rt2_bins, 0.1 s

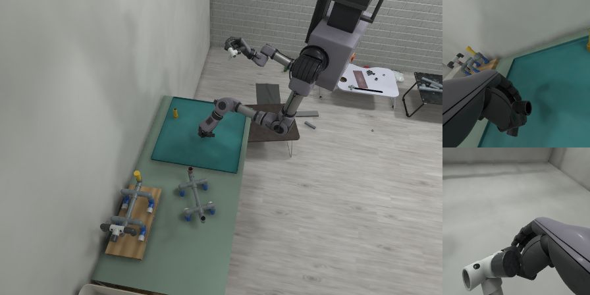R 569 -63 363, 64 76 4, 54 -49 69, 26, tips 13 27 123, 23 70 126, 5 66 127, -12 43 55, -28 40 51. L 437 374 100, 0 0 -100, -48 -88 0, 27, tips 16 -23 125, 22 -64 125, 5 -66 125, -12 -43 55, -28 -40 51. Base. Camera -147 1222 1428, 28 -50 -82, -85 -53 3

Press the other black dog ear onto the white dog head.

0 128 128 128 128 128 128 227 128 128 128 128 128 128 128 128 128 128 128 128 128 128 128 128 128 128 128 128 128 223 128 128 128 128 128 128 128 128 128 128 128 128 128 128 128 127 130 128
